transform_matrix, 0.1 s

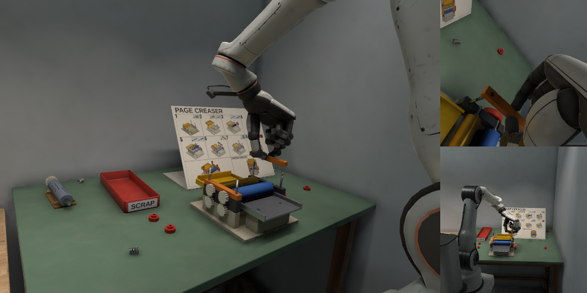R 569 -116 151, -26 -4 -96, 21 -98 -1, 2, tips 25 49 155, 26 82 156, 9 64 90, -14 61 80, -31 59 72. Base. Camera -39 359 335, 87 -45 -20, -44 -89 8
matrix: 0.942 0.211 -0.263 0.569 0.206 -0.977 -0.045 -0.116 -0.266 -0.012 -0.964 0.151; gripper: 0.002; thumb: 0.025 0.049 0.155; index: 0.026 0.082 0.156; middle: 0.009 0.064 0.090; ring: -0.014 0.061 0.080; little: -0.031 0.059 0.072
base: 0.000 0.000 0.000

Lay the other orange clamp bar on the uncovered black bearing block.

matrix: 0.942 0.211 -0.259 0.569 0.205 -0.977 -0.053 -0.119 -0.264 -0.003 -0.964 0.144; gripper: 0.000; thumb: 0.026 0.056 0.152; index: 0.028 0.075 0.152; middle: 0.009 0.064 0.089; ring: -0.015 0.061 0.079; little: -0.030 0.059 0.073
